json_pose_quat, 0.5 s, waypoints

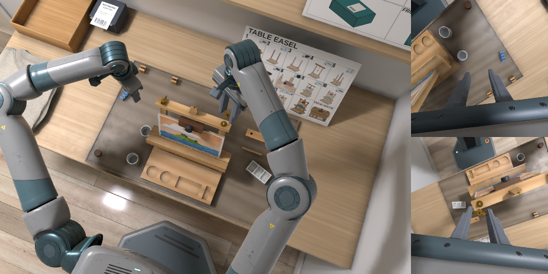R 610 -30 385, -21 -2 -98, 42 90 -11, 34. L 588 313 236, 0 0 -100, 41 91 0, 44. Camera 235 -135 1455, 25 12 -96, 43 -90 0
{"right": {"position": [0.610, -0.030, 0.385], "rotation": [0.102, -0.222, -0.969, 0.032], "gripper": 0.034}, "left": {"position": [0.588, 0.313, 0.236], "rotation": [0.000, -0.208, -0.978, 0.000], "gripper": 0.044}}

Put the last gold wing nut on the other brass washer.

{"right": {"position": [0.598, -0.027, 0.378], "gripper": 0.000}}
